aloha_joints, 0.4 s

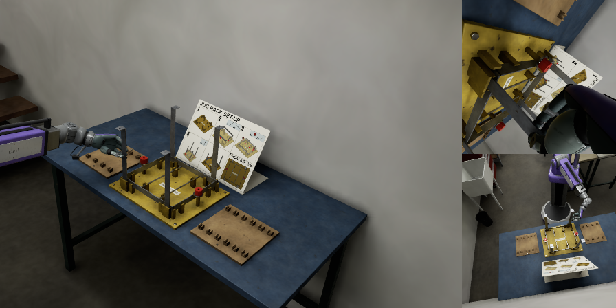R joints -40 74 57 -79 -64 1, 620 207 160, 44 -89 -14, 84 46 -30, 0, tips 14 41 122, 20 57 122, 4 52 123, -12 54 119, -27 54 107. Torso joints 698. Base. Camera 181 -1306 1105, 46 73 -50, 87 -49 9
[-0.702, 1.288, 0.057, -1.376, -1.118, 0.019, 0.00, 0.014, 0.041, 0.122, 0.020, 0.057, 0.122, 0.004, 0.052, 0.123, -0.012, 0.054, 0.119, -0.027, 0.054, 0.107, 0.698, 0.000, 0.000, 0.000]

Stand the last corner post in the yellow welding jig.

[-0.701, 1.286, 0.058, -1.375, -1.117, 0.021, 0.03, 0.015, 0.039, 0.122, 0.020, 0.059, 0.121, 0.004, 0.055, 0.123, -0.012, 0.056, 0.119, -0.027, 0.056, 0.107, 0.698, 0.000, 0.000, 0.000]
